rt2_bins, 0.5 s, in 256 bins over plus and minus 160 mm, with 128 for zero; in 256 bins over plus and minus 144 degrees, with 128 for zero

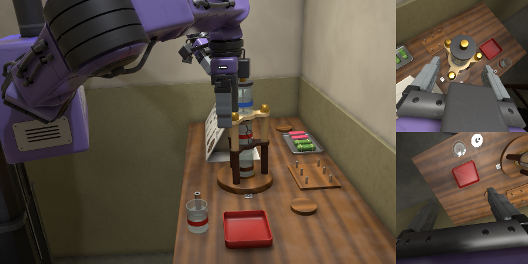R 424 -259 313, 0 0 -100, 50 86 0, 94. L 537 28 336, 32 -63 -71, -89 -45 0, 84. Camera 173 -906 541, 25 90 -36, 95 -29 -7

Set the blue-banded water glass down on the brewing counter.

0 128 128 128 128 128 128 0 143 102 95 128 128 128 27
